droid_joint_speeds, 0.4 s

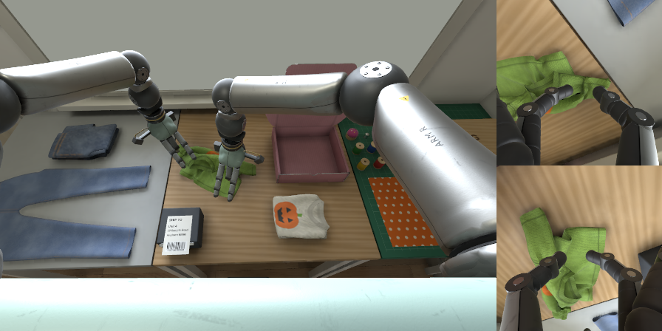R joints 84 0 -108 72 -71 2 2, 514 47 98, -4 1 -100, -95 32 4, 25, tips 0 -26 144, 23 102 130, 0 16 145, -23 102 130. L joints 87 34 -109 70 -69 6 -5, 609 273 110, -2 -3 -100, 68 73 -4, 26, tips 0 27 144, 23 -102 130, 0 -16 145, -23 -101 130. Torso joints 795. Base. Head 0 57. Camera 126 2 748, 54 0 -84, 0 -100 0

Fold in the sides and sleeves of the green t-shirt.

[-0.07, -0.01, 0.01, 0.04, 0.03, -0.07, 0.11, 0.77, 0.000, 0.008, -0.001, 0.000, -0.002, -0.002, 0.000, 0.002, 0.001, 0.000, -0.002, 0.005, -0.09, 0.06, 0.12, 0.15, -0.02, -0.14, 0.52, 0.81, 0.000, -0.010, -0.001, 0.000, 0.000, -0.004, 0.000, -0.002, 0.000, 0.000, -0.001, -0.002, 0.000, 0.000, 0.000, 0.000, 0.00, 0.00]
